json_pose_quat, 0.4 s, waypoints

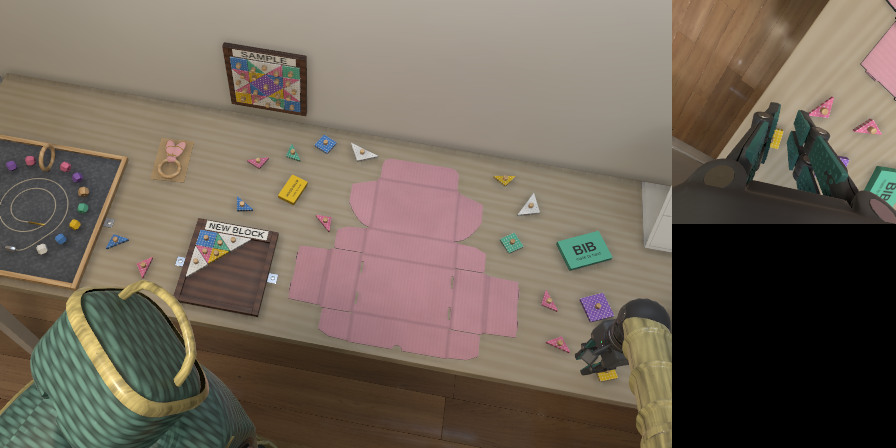R 674 -597 886, -2 3 -100, 75 66 0, 22. Base. Camera 22 -312 2251, 42 22 -88, 51 -86 3
{"arm": {"position": [0.674, -0.597, 0.886], "rotation": [0.016, -0.413, -0.911, -0.007], "gripper": 0.022}, "base": [0.000, 0.000, 0.000]}

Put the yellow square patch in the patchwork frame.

{"arm": {"position": [0.695, -0.632, 0.852], "rotation": [-0.001, -0.444, -0.896, 0.000]}}
